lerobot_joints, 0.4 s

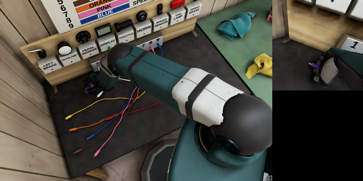R joints 20 100 62 -25 36, 657 -179 -5, 30 27 -91, 67 -74 0, 0, tips 18 34 106, 20 56 107, 7 44 72. Torso joints 935. Base. Camera 188 181 990, 21 -39 -90, -92 -39 -4
{"j1.pos": 19.6, "j2.pos": 99.8, "j3.pos": 61.8, "j4.pos": -24.7, "j5.pos": 36.3, "grip.pos": 0, "thumb_x.pos": 18.4, "thumb_y.pos": 34.4, "thumb_z.pos": 105.5, "index_x.pos": 20.0, "index_y.pos": 56.0, "index_z.pos": 106.7, "middle_x.pos": 6.5, "middle_y.pos": 43.7, "middle_z.pos": 72.3, "t1.pos": 935.0, "forward.pos": 0.0, "left.pos": 0.0, "turn_left.pos": 0.0}

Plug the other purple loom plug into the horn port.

{"j1.pos": 19.7, "j2.pos": 98.0, "j3.pos": 64.0, "j4.pos": -25.2, "j5.pos": 36.3, "grip.pos": 0, "thumb_x.pos": 18.3, "thumb_y.pos": 41.7, "thumb_z.pos": 102.5, "index_x.pos": 20.2, "index_y.pos": 47.8, "index_z.pos": 103.6, "middle_x.pos": 6.5, "middle_y.pos": 43.7, "middle_z.pos": 68.4, "t1.pos": 935.0, "forward.pos": 0.2, "left.pos": 0.0, "turn_left.pos": 0.0}
